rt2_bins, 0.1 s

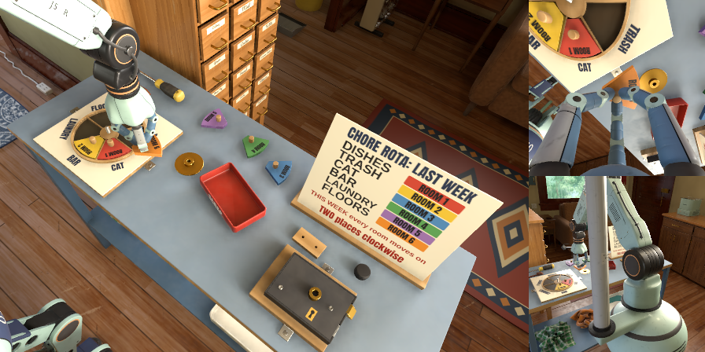R 472 49 102, -1 -2 -100, 52 -85 1, 8, tips 0 -12 146, 10 6 146, -11 6 146. Base. Camera 217 -438 724, 48 29 -83, 62 -78 8

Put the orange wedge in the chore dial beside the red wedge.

0 132 148 125 127 126 99 255 128 128 128 128 128 128 128 128 128 128 128 128
